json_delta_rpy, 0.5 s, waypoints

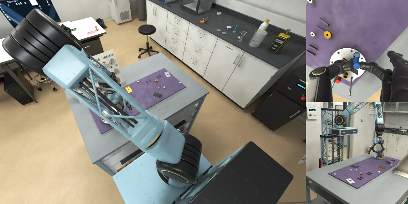R 629 29 86, 0 0 -100, -86 -51 0, 12, tips 0 -20 157, 30 95 176, 0 15 160, -30 101 174. Base. Camera 0 160 914, 49 -36 -80, -59 -81 0

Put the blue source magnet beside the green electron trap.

{"arm": {"position": {"x": -0.1, "y": -2.0, "z": -8.2}, "grip": 0.00, "thumb": {"thumb_x": 0.0, "thumb_y": 8.1, "thumb_z": -3.8}, "index": {"index_x": 0.0, "index_y": -0.4, "index_z": 0.2}, "middle": {"middle_x": 0.0, "middle_y": -13.8, "middle_z": -7.1}, "ring": {"ring_x": 0.0, "ring_y": 6.1, "ring_z": -4.2}}}
